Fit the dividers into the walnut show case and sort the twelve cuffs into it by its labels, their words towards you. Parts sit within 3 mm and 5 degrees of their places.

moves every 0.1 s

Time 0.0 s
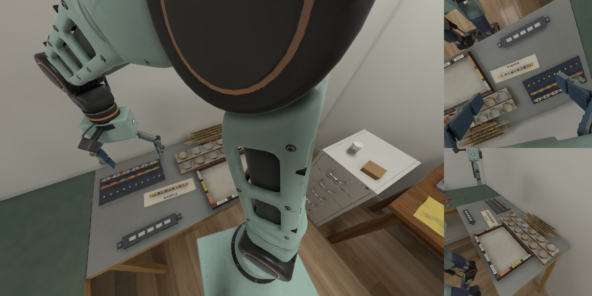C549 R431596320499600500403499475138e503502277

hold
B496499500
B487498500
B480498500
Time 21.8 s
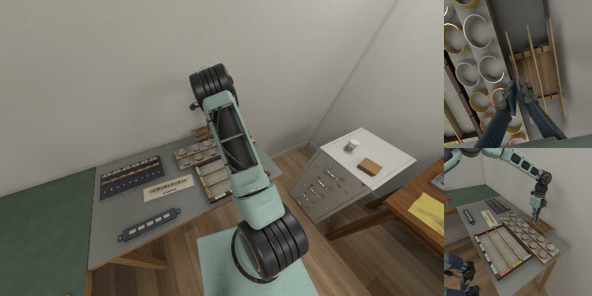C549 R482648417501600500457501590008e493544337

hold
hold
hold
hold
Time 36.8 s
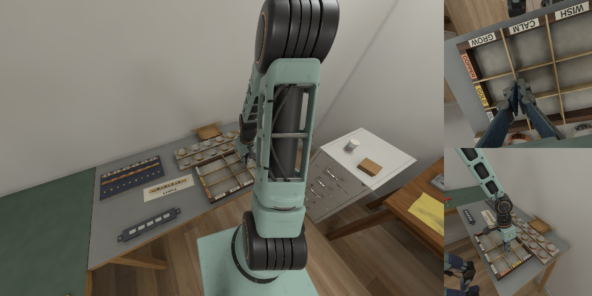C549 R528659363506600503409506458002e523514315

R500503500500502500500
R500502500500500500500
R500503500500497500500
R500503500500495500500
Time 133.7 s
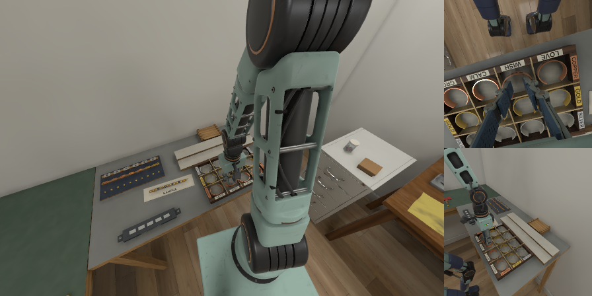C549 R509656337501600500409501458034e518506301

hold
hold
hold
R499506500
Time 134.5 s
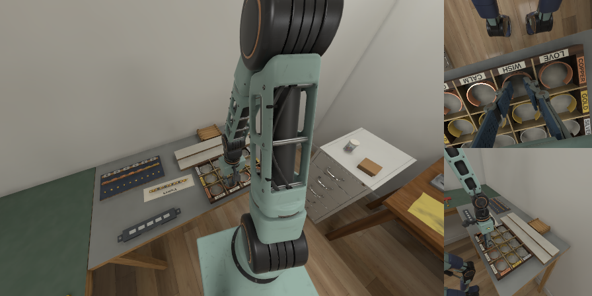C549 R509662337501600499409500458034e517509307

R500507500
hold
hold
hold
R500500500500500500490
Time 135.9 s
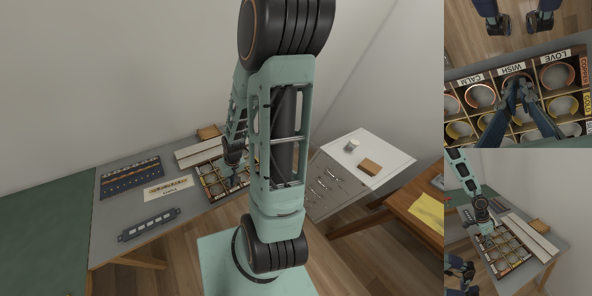C549 R509663337501600500409501458009e517510308

R500477500500500500540
R500464502500500500540
R499455504500500500540
R499451507499500500540
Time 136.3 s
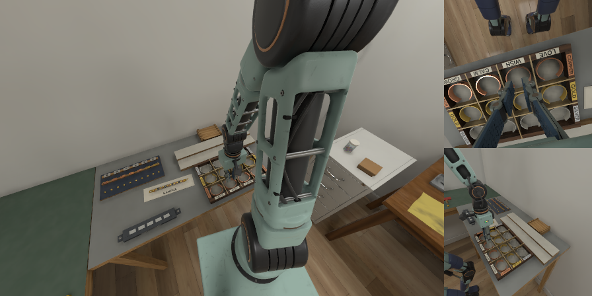C549 R509648338501600500409501458026e520503293

R499449511499500500540
R498449514499500500540
R498450517500500500540
R498454519500500500540
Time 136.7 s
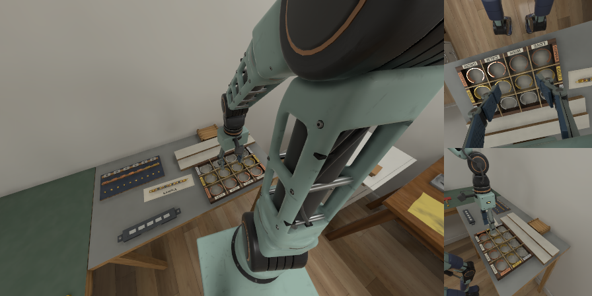C549 R508626344501600500409501458082e521500277

R498459518499500500540
R498468515499500500540
R499480510500500500527
R500490506
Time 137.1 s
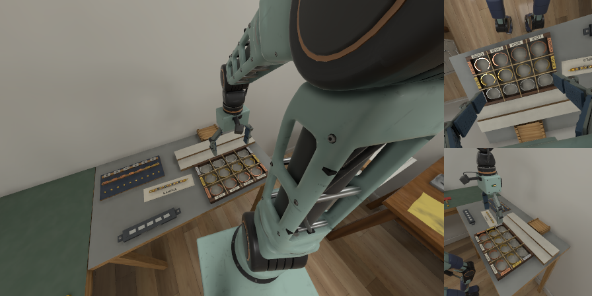C549 R508612350501600500409501458138e522499274

R500497502
hold
hold
R500500500
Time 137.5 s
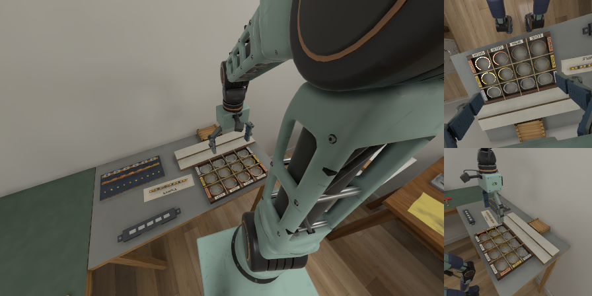C549 R508611350501600500409501458138e522499274

hold
hold
hold
hold
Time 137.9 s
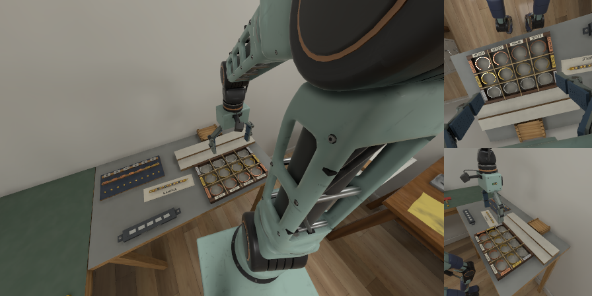C549 R508611350501600500409501458138e521499274

done
